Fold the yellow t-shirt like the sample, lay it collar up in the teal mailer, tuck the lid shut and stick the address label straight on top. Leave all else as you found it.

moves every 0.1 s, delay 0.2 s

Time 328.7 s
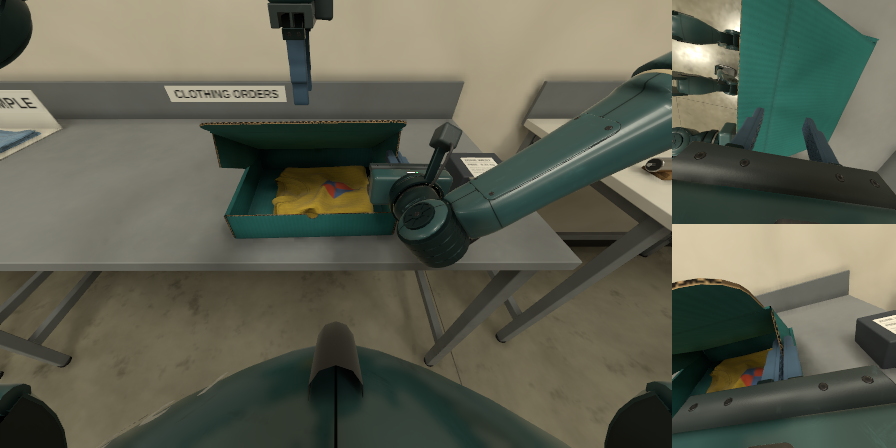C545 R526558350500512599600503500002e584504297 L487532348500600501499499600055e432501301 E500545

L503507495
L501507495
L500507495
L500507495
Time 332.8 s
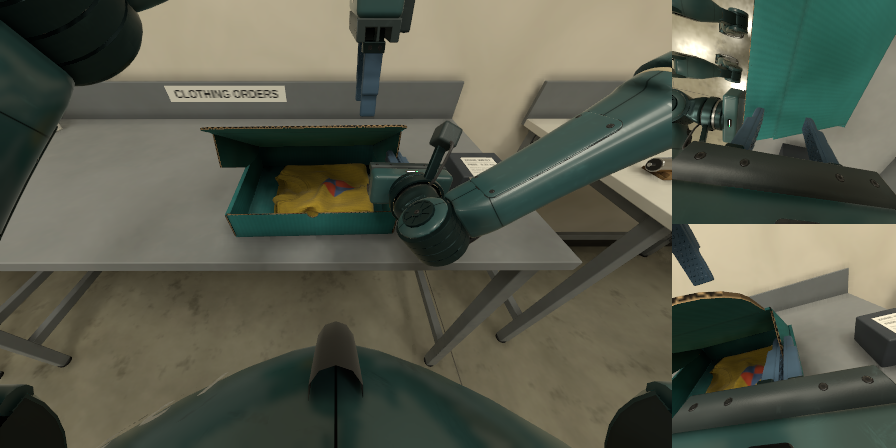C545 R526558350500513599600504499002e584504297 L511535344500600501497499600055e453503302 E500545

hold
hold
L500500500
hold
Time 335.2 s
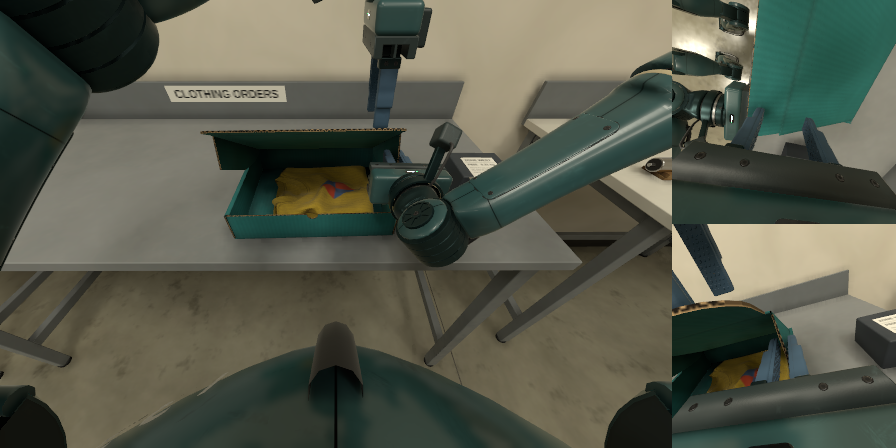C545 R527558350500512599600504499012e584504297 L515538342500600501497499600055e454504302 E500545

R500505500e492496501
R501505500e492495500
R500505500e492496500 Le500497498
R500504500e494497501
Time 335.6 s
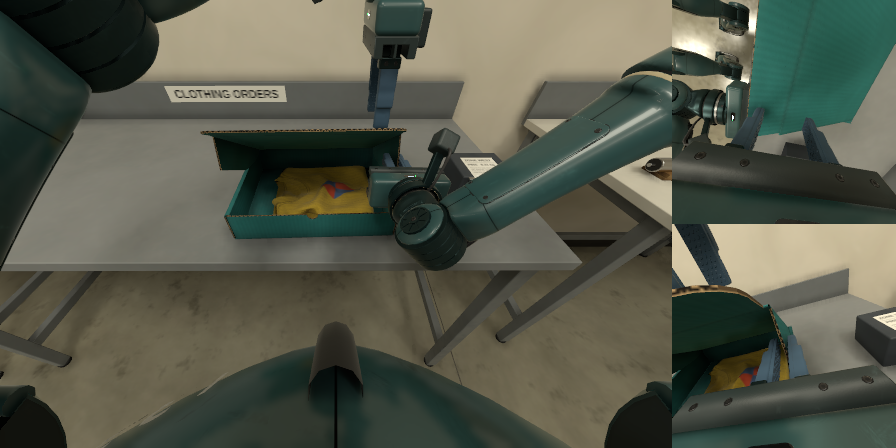C545 R527560350500512599600504499012e581502298 L515538342500600501497499600055e454504302 E500545

hold
hold
hold
R500502499500500500503
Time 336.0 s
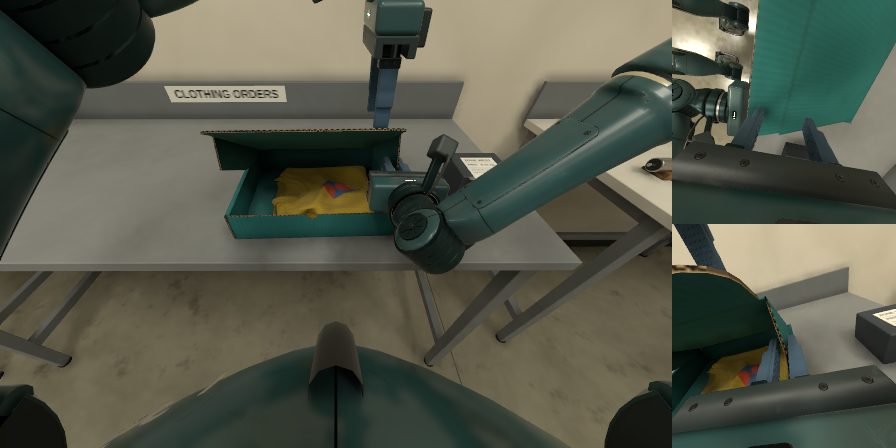C545 R527561350500512599600504499012e579502298 L515538342500600501497499600055e454503302 E500545

R500503499500500500495
R500503498
R501503498e495498500
Re496497499
hold
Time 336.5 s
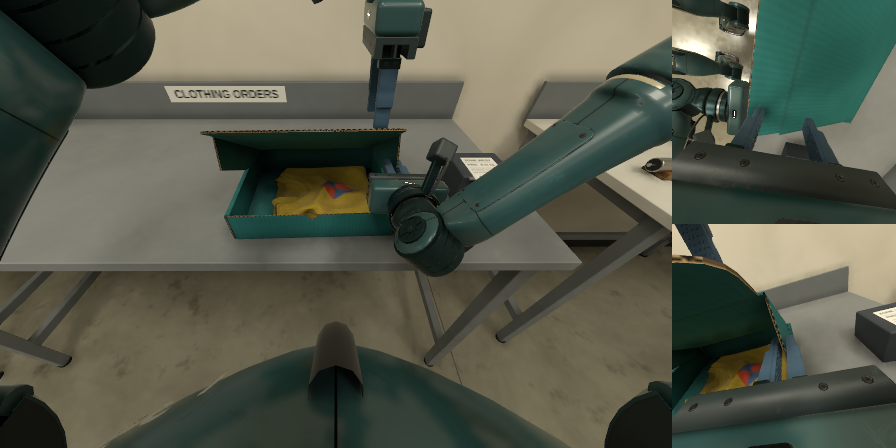C545 R527562350501512599600504499004e578502298 L515539342500600501497499600055e454503302 E500545

hold
R500500500500500500495
hold
hold
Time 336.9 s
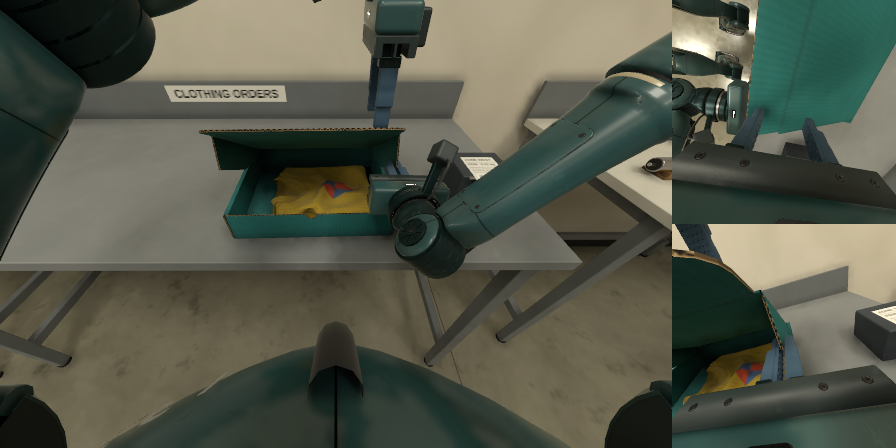C545 R527562349500512599600504499004e577501298 L515538342500600501497499600055e454503301 E500545

hold
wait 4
L500503498
L499505496
L499506496
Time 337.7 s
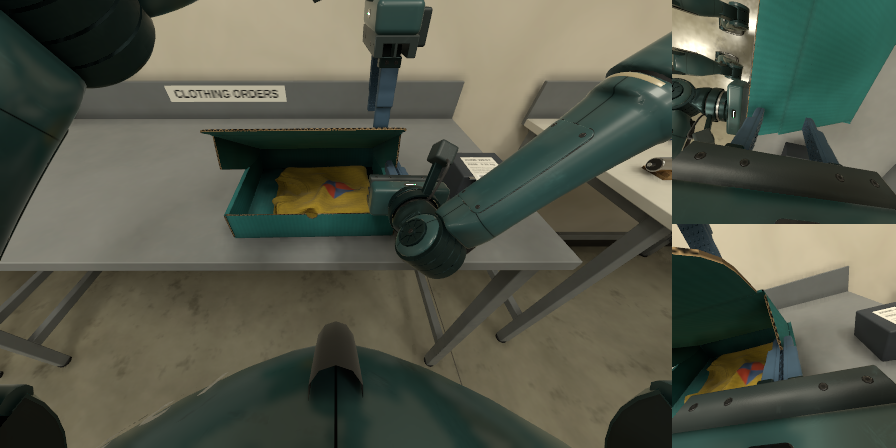C545 R527562349500512599600503499002e577501298 L515538342500600501497499600055e454503302 E500545

L499507496
L500509496
L500510496
L500511497
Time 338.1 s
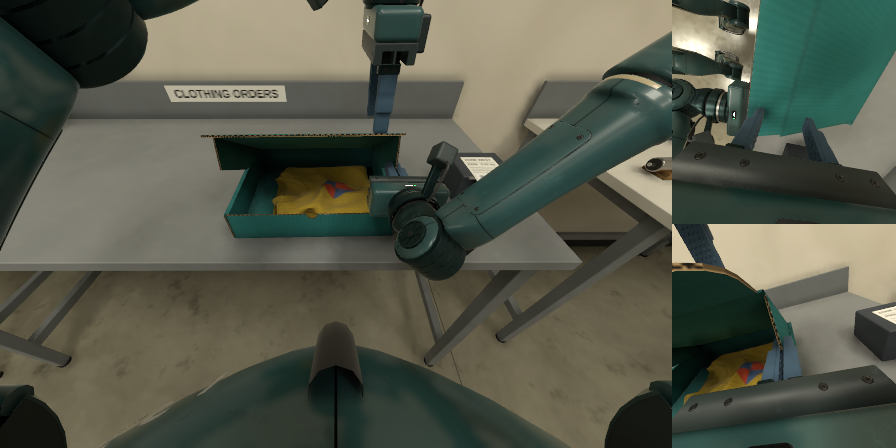C545 R527563349500511599600503499002e577501298 L515540341500600501497499600054e452503302 E500545

L500512498
L500512499
L500511500
L499511501
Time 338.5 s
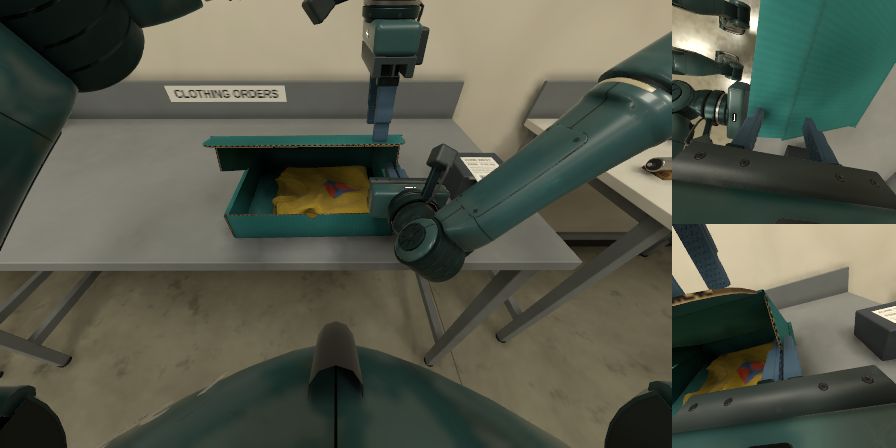C545 R527563349500511599600503499002e576501299 L515543340500600501497500600054e451504303 E500545

L499510501
L499510502
L499509502
L499508502
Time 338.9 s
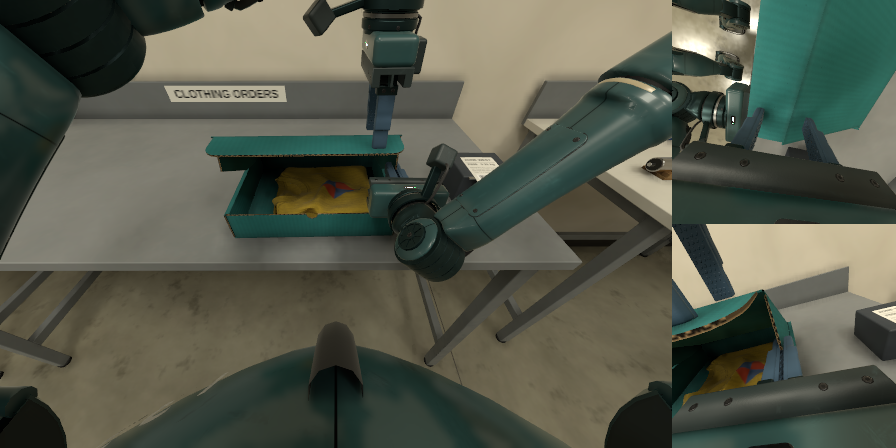C545 R527563349500511599600503499002e576501299 L515545340500600500497500600055e450505303 E500545

hold
hold
hold
hold
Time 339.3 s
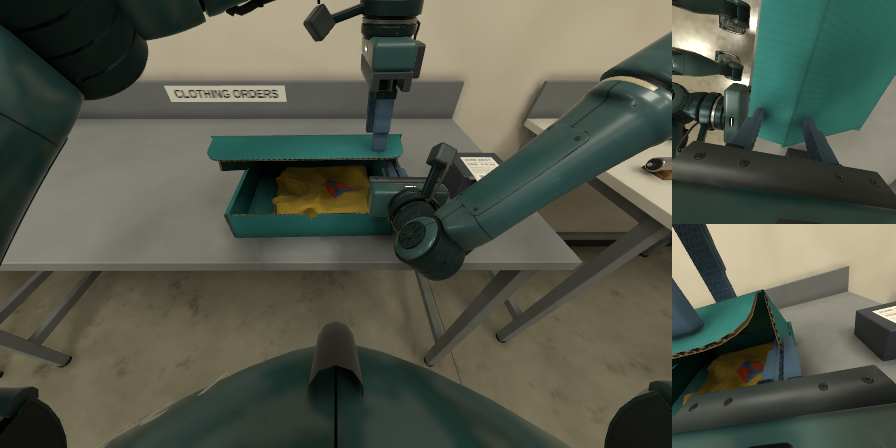C545 R527563349500511599600503499002e577501298 L515546340501600500497500600055e450506304 E500545

L499507501
L499508502501500501511
L499509506502500501500
L499509508504500501508
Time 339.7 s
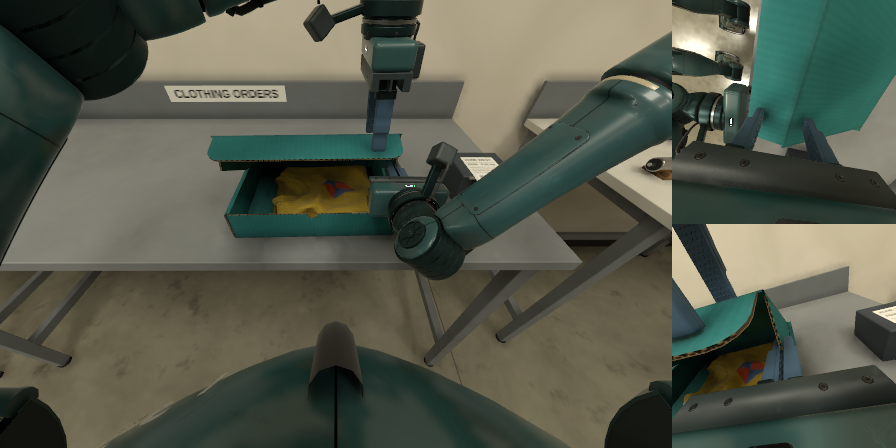C545 R527563349500512599600503499002e577501298 L515547341501600500497500600055e450506304 E500545

L500509506506500501500
L499508505508500501496
L499507504509500501500
L499506504510500501497
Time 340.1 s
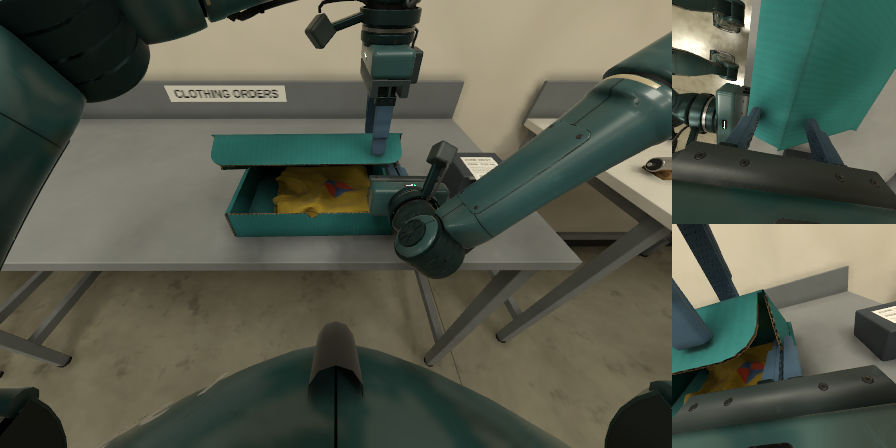C545 R527563350501512599600503499002e577501298 L515548342500600505497495600061e449506304 E500545

L499506504510500501500
L499505504509500501500
L498505504508500501500
L498505504506500501500
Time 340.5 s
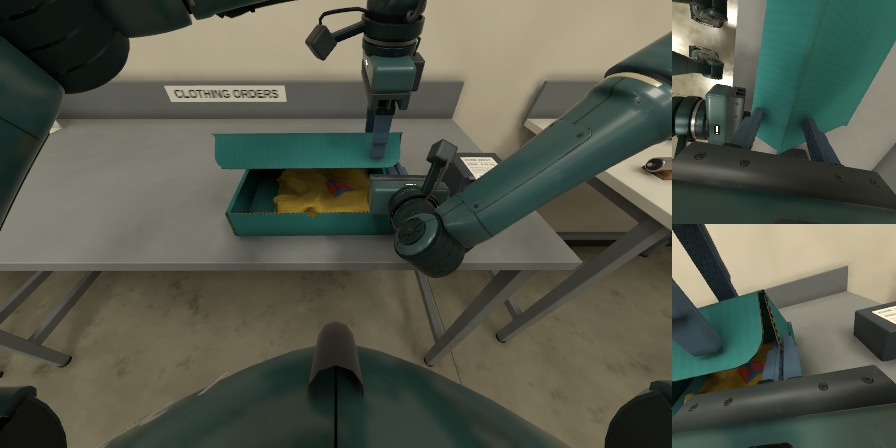C545 R527563350501512599600503499002e577501298 L515549343500599517497483599058e447504303 E500545

L499505503504500501500
hold
hold
L499504502502500500496
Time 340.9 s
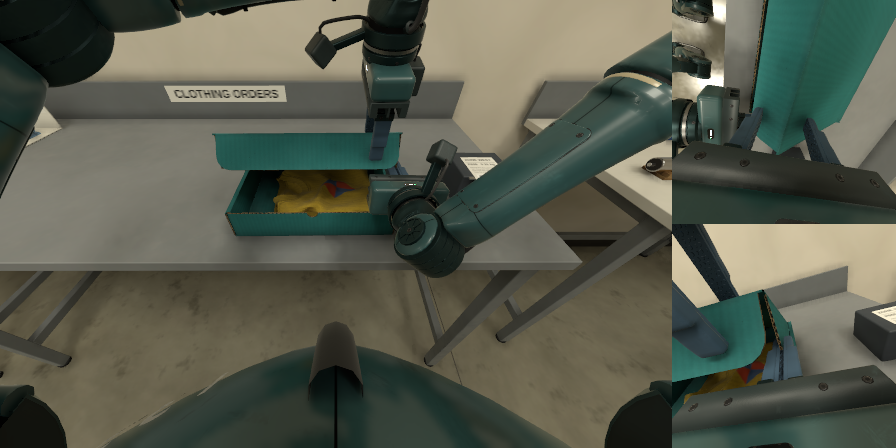C545 R527563350501512599600503499002e577501298 L515550344499597523497477597057e446503303 E500545

L499505503502500500494
L499505504503501501500
L499505504504501501496
L499505504504500501500
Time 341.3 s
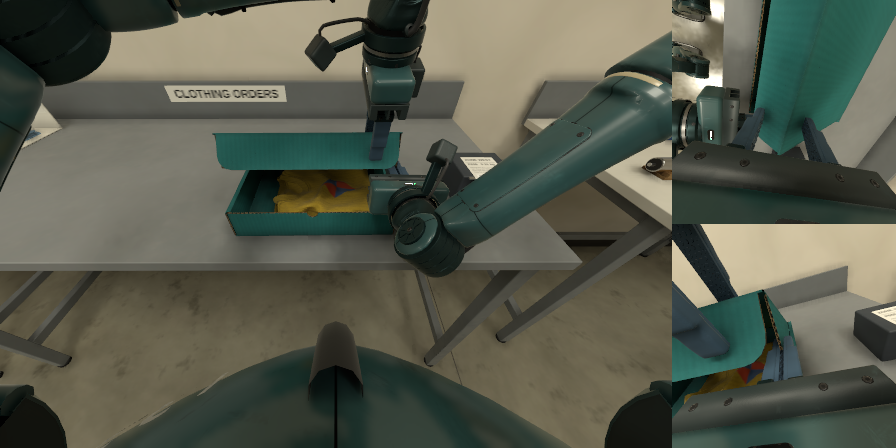C545 R527562350501512599600503499002e577501298 L515550344500597524498476597053e445503303 E500545

L499505504504500500496
L499505504504500500500
L499506503504500500497
L499506503503500501500
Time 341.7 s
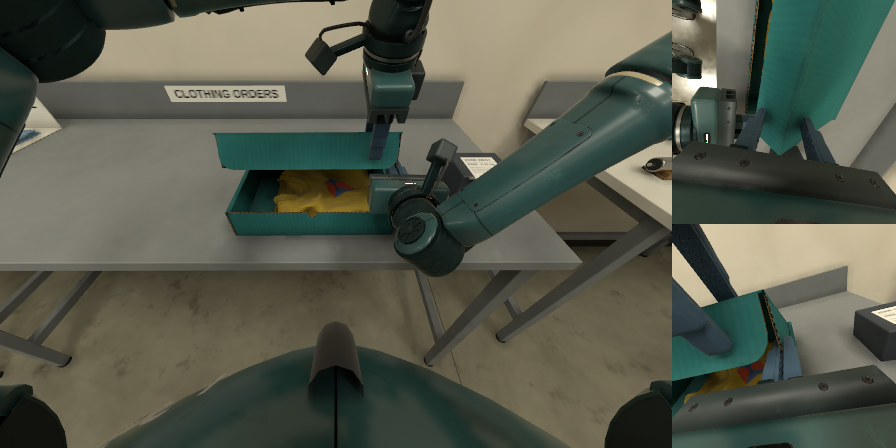C545 R527562350501512599600503499002e577501298 L515550345500596530499470595048e444502302 E500545

L499506503503500501497
hold
L499505503502500500500
hold
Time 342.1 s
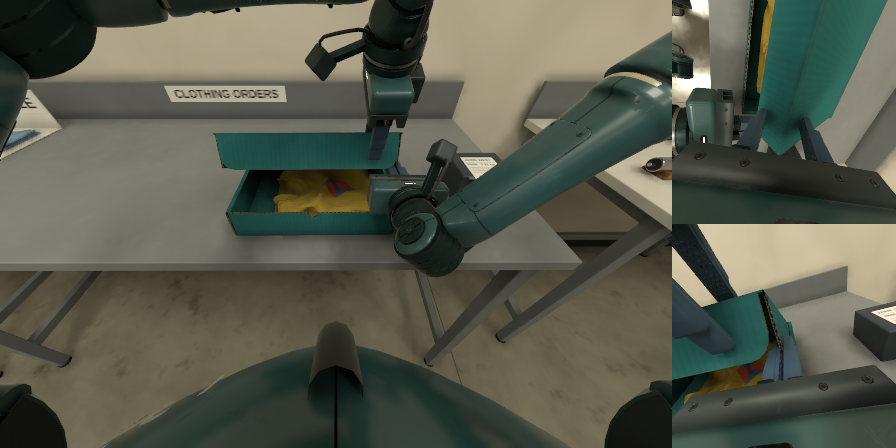C545 R527563350501512599600503499002e577501298 L515550345500594534499466594046e444501302 E500545

hold
L499505504501500501495
hold
L499505503502500501500
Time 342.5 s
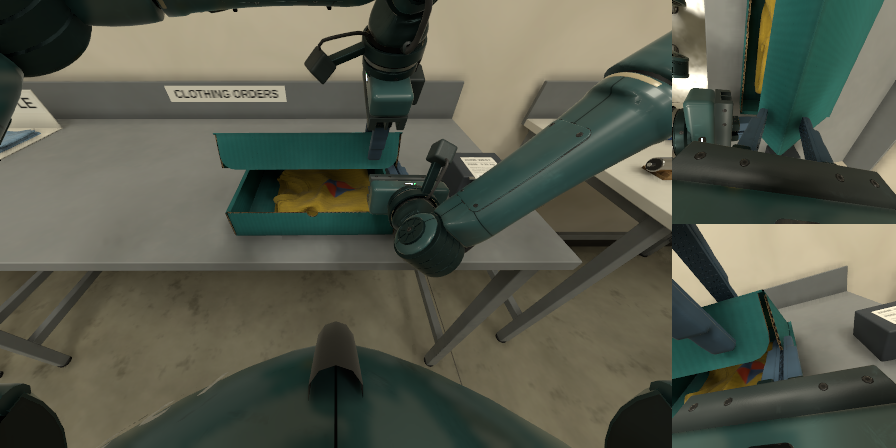C545 R527563350501512599600503499002e577501298 L515550345500593536499464593043e443501302 E500545

hold
hold
hold
hold
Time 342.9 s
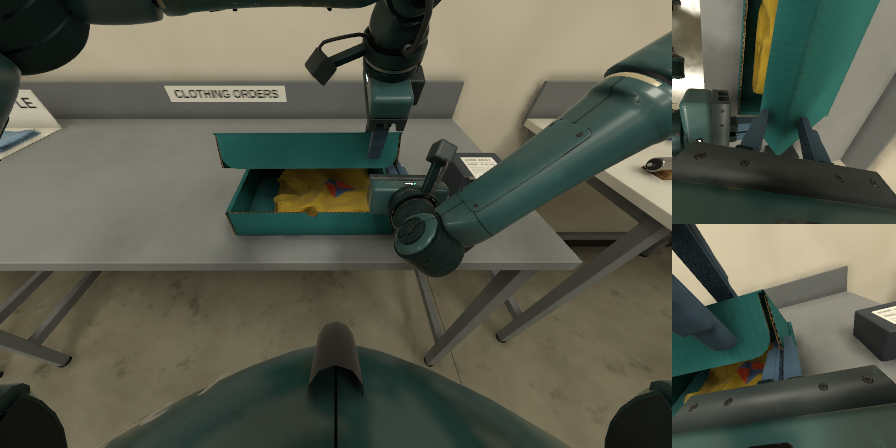C545 R527562350501512599600503499002e577501298 L515550346499593537499463593041e443501301 E500545

hold
L499504502
L499503502
L499502501
L499502501501500500500
L499501500
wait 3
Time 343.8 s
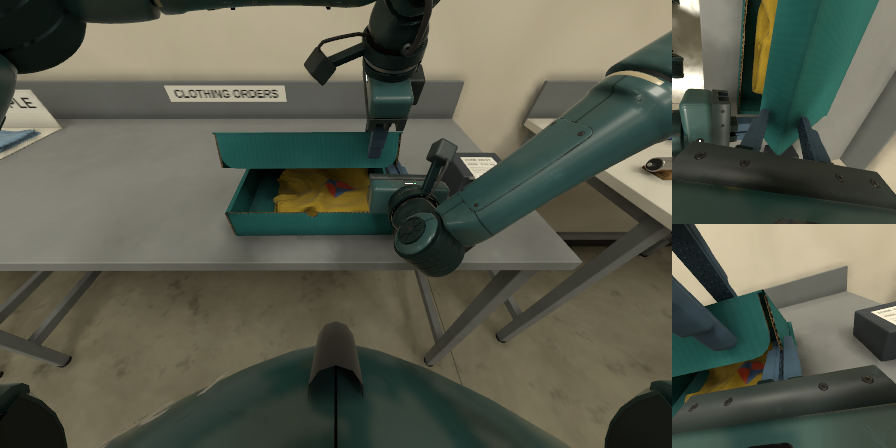C545 R527562350501513599600503498002e577501298 L515550345500592538499462592042e443500301 E500545

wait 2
R500500499500500500509
hold
R499500499500499501509
hold
